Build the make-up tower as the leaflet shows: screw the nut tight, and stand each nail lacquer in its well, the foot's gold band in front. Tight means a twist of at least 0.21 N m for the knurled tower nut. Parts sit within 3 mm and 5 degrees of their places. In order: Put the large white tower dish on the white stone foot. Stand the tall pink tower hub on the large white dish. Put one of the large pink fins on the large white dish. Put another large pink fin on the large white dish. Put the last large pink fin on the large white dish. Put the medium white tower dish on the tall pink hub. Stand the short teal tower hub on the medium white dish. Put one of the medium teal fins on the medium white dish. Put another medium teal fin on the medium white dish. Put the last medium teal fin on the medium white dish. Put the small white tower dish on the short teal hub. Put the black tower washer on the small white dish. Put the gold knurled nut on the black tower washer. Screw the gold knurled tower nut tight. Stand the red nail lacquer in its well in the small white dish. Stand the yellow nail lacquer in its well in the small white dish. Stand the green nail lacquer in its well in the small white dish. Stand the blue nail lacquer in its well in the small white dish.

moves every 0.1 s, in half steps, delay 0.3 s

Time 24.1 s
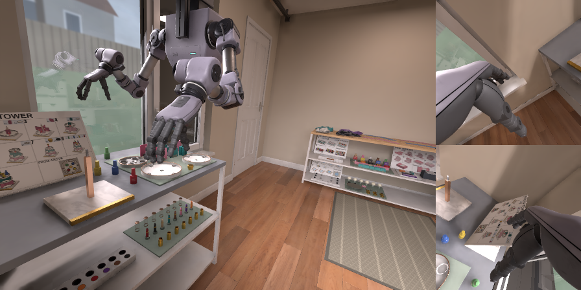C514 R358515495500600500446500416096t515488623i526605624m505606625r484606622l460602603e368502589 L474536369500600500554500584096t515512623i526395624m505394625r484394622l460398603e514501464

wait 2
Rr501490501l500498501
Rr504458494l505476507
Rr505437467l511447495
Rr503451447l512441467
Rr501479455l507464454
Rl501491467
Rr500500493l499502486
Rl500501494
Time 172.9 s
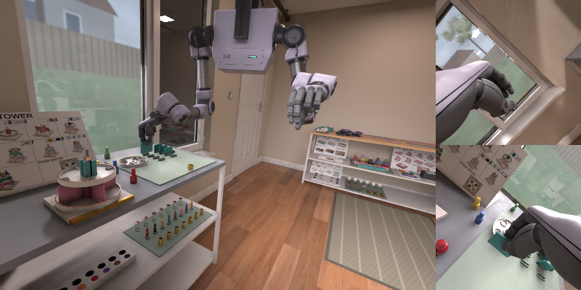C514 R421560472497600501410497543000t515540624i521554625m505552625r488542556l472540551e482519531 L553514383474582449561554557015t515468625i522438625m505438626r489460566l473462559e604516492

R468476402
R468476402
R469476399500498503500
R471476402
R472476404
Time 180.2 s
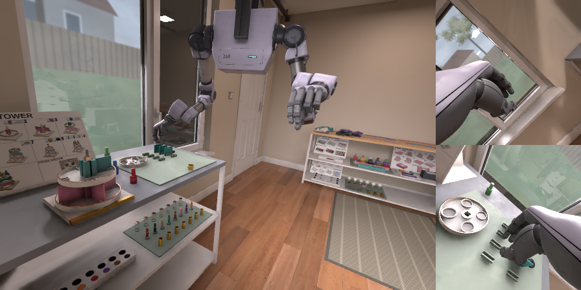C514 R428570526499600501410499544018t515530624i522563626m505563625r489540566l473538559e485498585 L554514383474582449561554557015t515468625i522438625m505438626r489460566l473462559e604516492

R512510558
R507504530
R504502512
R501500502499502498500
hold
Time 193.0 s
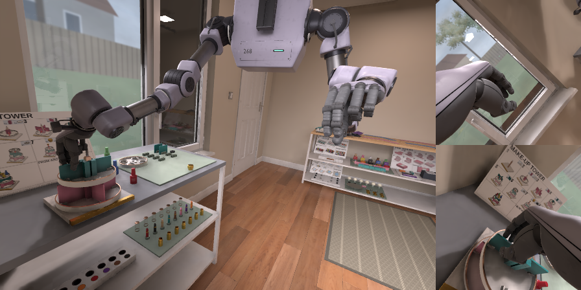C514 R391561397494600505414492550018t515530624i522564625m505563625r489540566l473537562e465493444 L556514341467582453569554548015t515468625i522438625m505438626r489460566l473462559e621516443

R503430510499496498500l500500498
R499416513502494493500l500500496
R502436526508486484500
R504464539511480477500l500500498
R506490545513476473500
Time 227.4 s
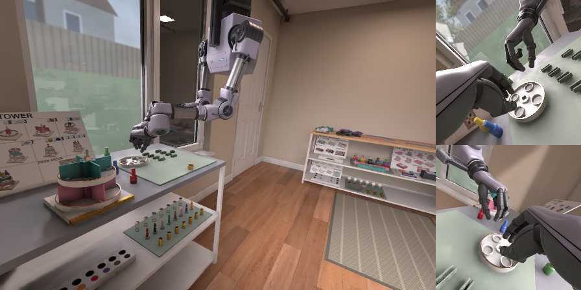C514 R405571516511589455463462415015t515532624i522562626m505562625r489540566l473537560e478519589 L411571488470593523574538445015t515468625i522438625m505438626r489460566l473462559e509517501

R498532497504502502500 L504532499
R499538498 L504538499
R500532500501500502500 L502532499
R498520501 L500520500
hold
hold
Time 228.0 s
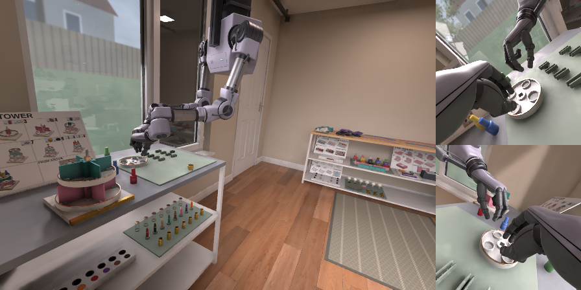C514 R404577515510590457463463415015t515532624i522562626m505562625r489540566l473537560e476519588 L412577488470593523574538445015t515468625i522438625m505438626r489460566l473462559e508516500

hold
L500500500
hold
R502500499
L499500498
R502500499
hold
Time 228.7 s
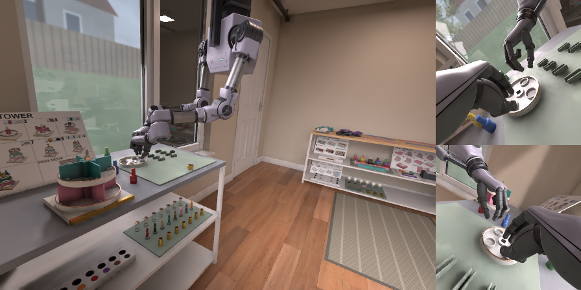C514 R404579515509590457463463415015t515532624i522562626m505562625r489540566l473537560e476519588 L412579488470593523574538445015t515468625i522438625m505438626r489460566l473462559e508516499

hold
hold
R500514500500502500500 L500514500500502500500
R500528503 L498528501
R500536503500502500500 L498536501500502500500
R500534503500502500500 L498532501498502501500
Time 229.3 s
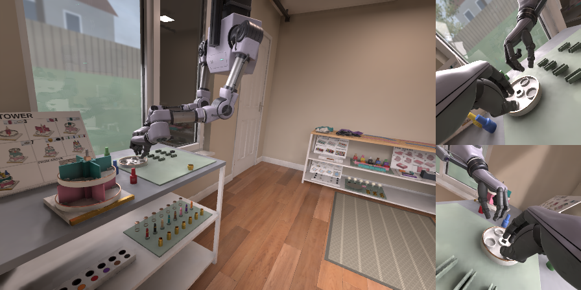C514 R404580515509590457463463415015t515532624i522562626m505562625r489540566l473537560e476519588 L412580488470593523574538444015t515468625i522438625m505438626r489460566l473462559e507516499

R501532502 L500530500
R501530502 L500528500
R498526501 L500526500
R498522501 L500524500
R500514500
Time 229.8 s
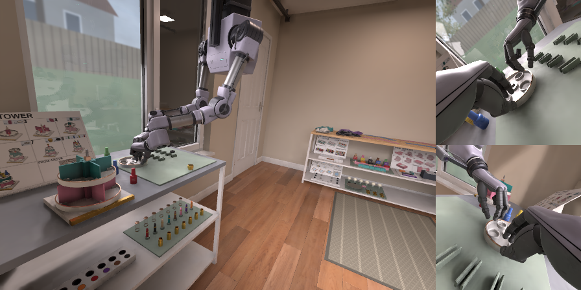C514 R405588516509590456462463415015t515532624i522562626m505562625r489540566l473537560e472518588 L411588488470593523573538443015t515468625i522438625m505438626r489460566l473462559e504515495

R500506500 L500504500
Lt500501500
Rt500501500i500498500m500499500 Lt500499500i500502500m500502500
Rt500504501i499494500m500496501 Lt500496500i500505500m500506500
Rt499504501
Rt499504500i499494500m500495500 Lt500496500i500505500m500506500
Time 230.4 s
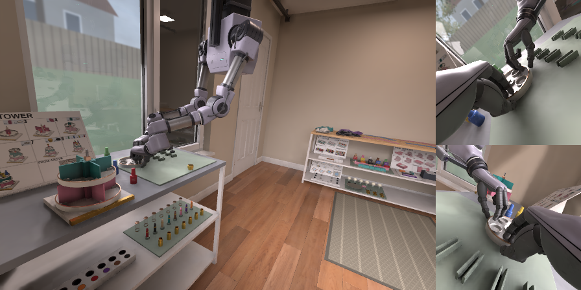C514 R404591516509590456462463415014t515533624i522562626m505562625r489540566l473537560e470518588 L411591488470593523573538443013t515467624i522438625m505438626r489460566l473462559e502514494

Rt499506500i499494500m500494500 Lt500496500i500505500m500506499
Rt500506500i499494500m500494500 Lt500496500i499505500m500501499
Rt500500499i500497499m500494499 Lt500496500i500505500
Rt502513495i499492497m500494497r500500499l500500499 Lt501490496i500505497m500507497r500500499l500500499
Rt503525489i499487494m500491494r500500497l500500497 Lt503480491i499511494m500513494r500500497l500500497
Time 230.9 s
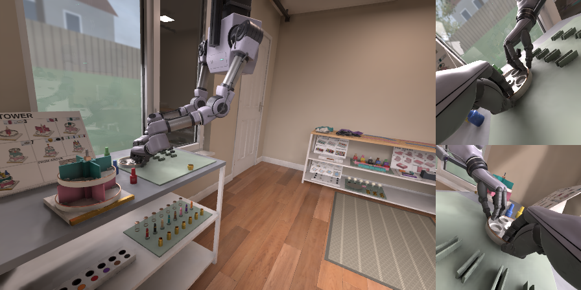C514 R404591516509590456462463415002t515538625i521555626m505556626r489540566l473537560e470518588 L411591489470593523573538443001t515461624i521445626m505445626r489460566l473462559e502514494

Rt505534483i499484492m500489492 Lt503479490i499512494m500514494
Rr500500497l500500497 Lt503479490i499512494m500513493r500500497l500500498
R501498502t505531485m500489494r500500497l500500498 L499496498t504475488i499515494m500515492r500500497l500500498
R500480500t504525489i499485493m500490495l500500498 L499478498t504474487i499515493l500500498
R499460498r500500497l500500498 L497460500r500500497l500500498
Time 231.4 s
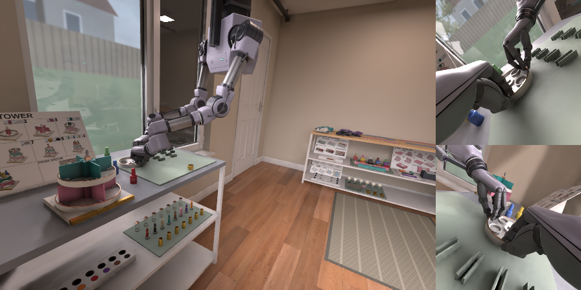C514 R404591516509590456462463415000t515541624i521553626m505553624r489540563l473537557e470518588 L411591489470593523573538443000t515459623i521447625m505446625r489460563l473462556e502514494

R488444494l500500498 L488444494m500515491l500499498
R476436488t503521491i499485494m500491496r500501497l500501498 L476434488t504477489i499514494m500514492r500499497l500499498
R463430480l500501498 L463430480t504476488m500515492l500499498
R458430476t503520491i499486494r500501498l500501498 L456430477t504474487i499515493r500499498l500499498
R455432476m500492496r500501499 L456432477m500516491r500499499
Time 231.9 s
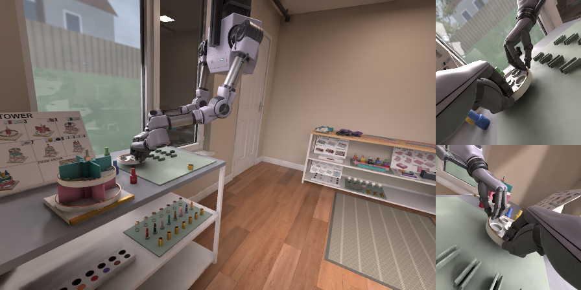C514 R403583515509590457462463415000t515542624i521554626m505554625r488541559l473538554e473518587 L410583488470593523573537443000t515458623i521447625m505446625r489460559l473462553e504515497

R455432476r500501499l500501499 L456432477r500499499l500499499
R458432476 L456434477
R458432476 L456434477
R455432476 L456432477
R456434477l500501500 L456434477
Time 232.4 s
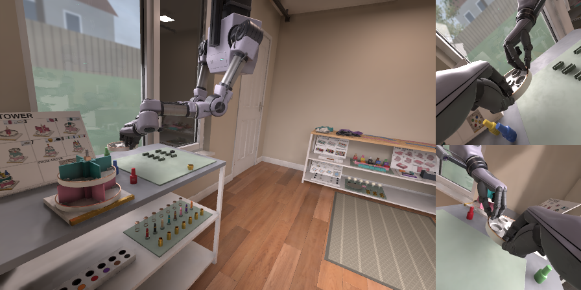C514 R392565509509590457462463415000t515541624i521554626m505554625r488542556l472539551e467517582 L400565482470593523573537443000t514458623i521447625m505446625r488458556l472460551e497512494

R459434478 L459434478
R459436478498498501500 L459436478
R465444479 L464444481500498500500
R474458484 L472458486
R487478492 L487478492
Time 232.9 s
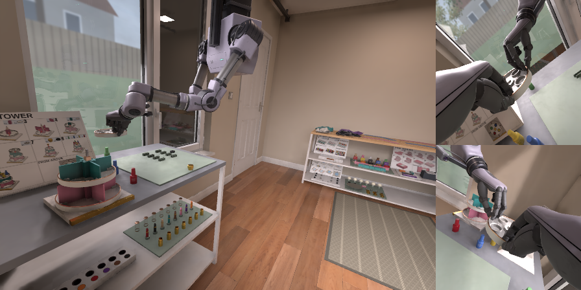C514 R381548503509590457462463415000t515541624i521554626m505553625r488542556l472540551e457513576 L389548476470593523573537443000t514458623i521447625m505446625r488458556l472460551e487506489

R495492496t503522490i499485493m500492496 L496492498
R500500500t503521491i499486494
Rm500493496
hold
hold
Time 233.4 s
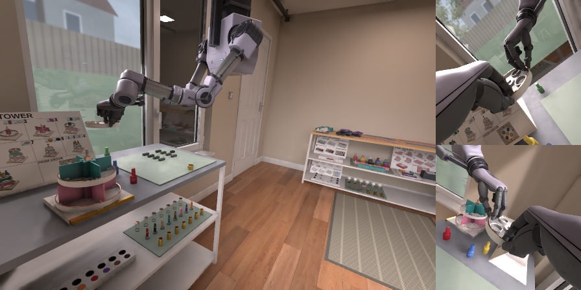C514 R377541501509590456463462415000t515541624i521553626m505553625r488542556l472540551e453511574 L384541474470593522574537444000t514458623i521447625m505446625r488458556l472460551e484504487

B500503500
B500511500
Lt505474487r500499500 B500522500
B500535500
Rt504524490i499484493m500491496 B500545501
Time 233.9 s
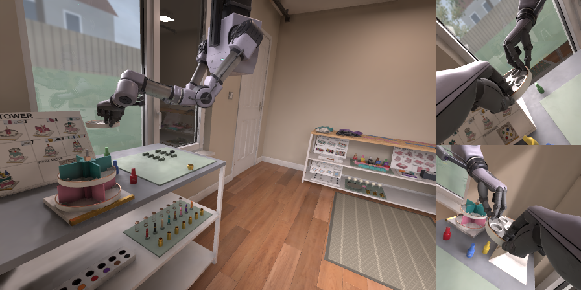C514 R377541501509590456463462415000t515541624i521554626m505554624r488542556l472540551e454511573 L384541474470593522574537444000t514458623i521447625m505446625r488458556l472460551e484504486

Rt503521491i499486494m500493497 B500554501
B500562500
B500567500
B500570500
Rt503522490i499485493m500492496 B499569501
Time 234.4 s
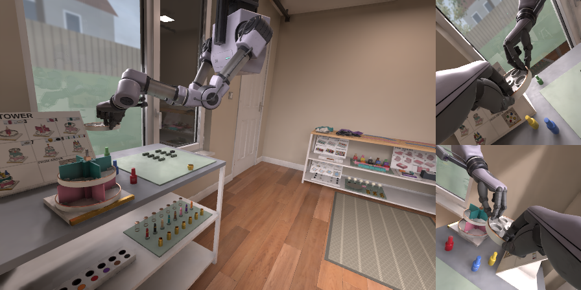C514 R387541481509590456463462415000t515541624i521554626m505554625r488542556l472540551e465511552 L394541454470593522574537444000t515458623i521447625m505446625r488457556l472460551e495504465

Rt503521492i499485494m500493497 B499567500
B500565500
Rt503522490i499485493m500492496 B500558500
Rt503521491i499485493m500493496r500501500 B500551501
B500541501
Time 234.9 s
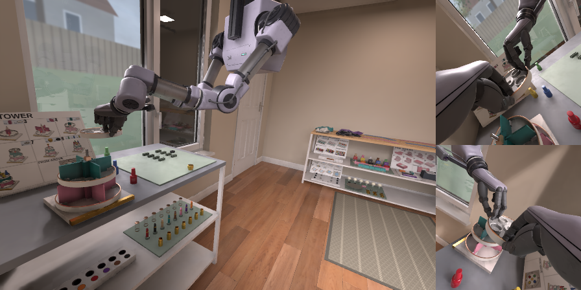C514 R403541450509590456463462415000t515541624i521554626m505554625r488542556l472540551e481511520 L411541423470593522574537444000t515458623i521447625m505447625r488457556l472460551e512504434

Rm500493497 B500531500
B500518500
hold
hold
hold
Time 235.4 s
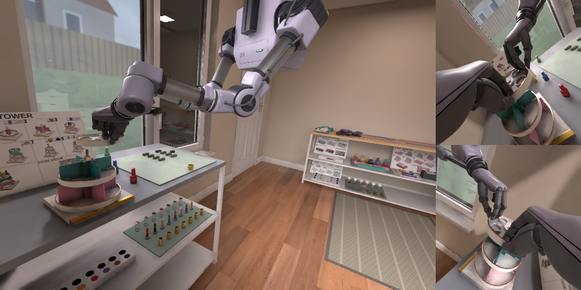C514 R414541430509589456463462415000t515541624i521554626m505554625r488543556l472540551e490511503 L421541402470593522574537444000t515458623i521447625m505447625r488457556l472460551e521504416

hold
Rt504524489i499483493m500491496
Rt504525488i499482492m500490495
Rt503520491i499485493m500493496
Rt503521491
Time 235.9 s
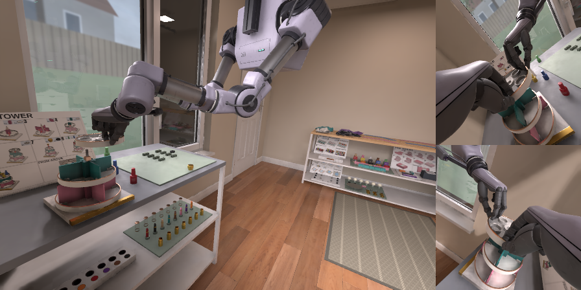C514 R414541430509590456463462415000t515541624i521554626m505554625r488543556l472540551e490511503 L421541402470593522574537444000t515458623i521447625m505447625r488457556l472460551e521504417

Rm500493497 Lt506475487i499516492
Rt503521491
hold
R487504492 L487504492
R467510482 L467510482
R455512476t504523490i499484493m500492496 L454510474
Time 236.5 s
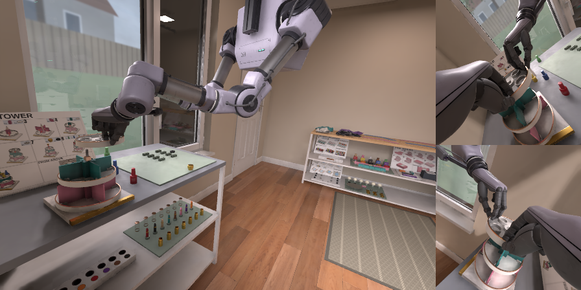C514 R414541429509590456463462415000t515541624i521554626m505554625r488543556l472540551e490511503 L421541402470593522574537444000t515459623i521447625m505447625r488457556l472460551e521504416

R454510474t504526488i499482492m500491495 L454510474
R471508484t505529486i498480491m500489494 L470508482
R488504494
Rt504528486
Rt503520491i499485493m500493496l500500499
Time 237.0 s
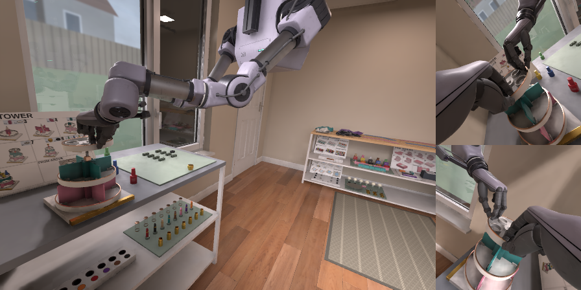C514 R405543424509589456463462415000t515542624i521554626m505554625r488543556l472540551e481506500 L412543397470593522574537444000t515459623i521447625m505447625r488457556l472460551e512495409

Rm500493497
hold
hold
hold
R498500501
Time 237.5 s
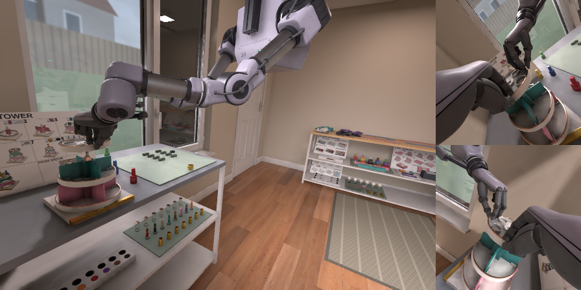C514 R405544424509590456463462415000t515541624i521554626m505554625r488543556l472540550e480506499 L412544397470593522574537444000t515459623i521447625m505447625r488457556l472460551e512495409

hold
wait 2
R504512499498504504500 L499512496499504506500
R509526499496510508500 L498524494497508510500
R509534499498508507500t504521491i499483493m500492496 L501532494498506507500
R503532500 L500532497t504474488i499515493
